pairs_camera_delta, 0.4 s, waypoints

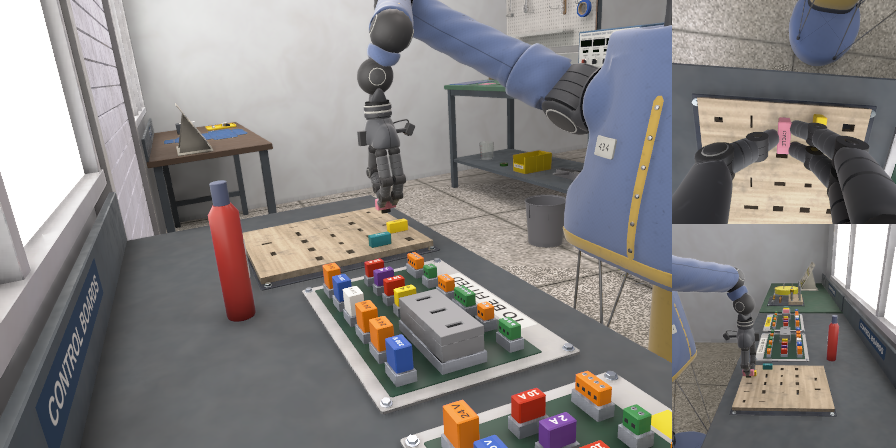R 111 -64 1182, 10 95 30, 31 25 -92, 11, tips 0 -17 175, 15 16 178, -15 16 177. Base. Camera 1330, -11 -95 -30

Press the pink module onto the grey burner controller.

position x=-3 y=-10 z=-66 rotation rx=+0.1 ry=+0.0 rz=-0.1 grip=-11 thumb thumb_x=+0 thumb_y=+25 thumb_z=-13 index index_x=+0 index_y=-20 index_z=-9 middle middle_x=+0 middle_y=-20 middle_z=-8 | base forward=+0 left=+0 turn_left=+0.0
